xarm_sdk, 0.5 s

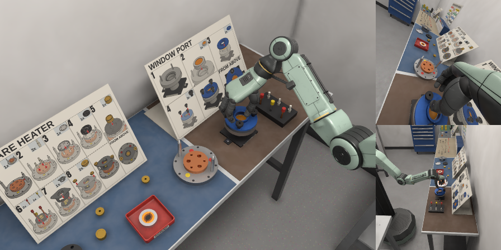R 680 123 1016, 0 0 -100, 27 96 0, 36, tips 20 29 149, 30 84 150, 8 84 150, -13 48 80. Camera 90 686 1899, 55 -34 -76, -53 -85 0
arm.set_servo_cartesian([680.3, 123.0, 1015.6, -179.8, 0.0, 164.6])
arm.set_gripper_position(265)
arm.move_thumb(19.5, 28.8, 149.1)
arm.move_index(30.3, 83.9, 149.9)
arm.move_middle(8.2, 83.9, 149.8)
arm.move_ring(-13.3, 48.2, 79.6)

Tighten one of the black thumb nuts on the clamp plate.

arm.set_servo_cartesian([673.4, 125.4, 1012.4, -180.1, 0.1, 181.3])
arm.set_gripper_position(266)
arm.move_thumb(19.4, 28.9, 149.1)
arm.move_index(30.3, 84.0, 149.8)
arm.move_middle(8.2, 83.8, 150.1)
arm.move_ring(-13.3, 48.4, 79.7)
